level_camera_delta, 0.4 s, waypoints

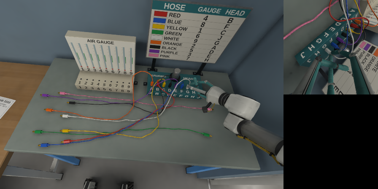R 303 616 457, -37 58 73, -26 -82 51, 34, tips 0 53 154, 7 4 199, -8 4 201. Base. Camera 692, 5 84 54, 100 -6 0

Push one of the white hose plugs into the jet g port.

R500498500500500500516t500500500i513507499m490506500 B500500500
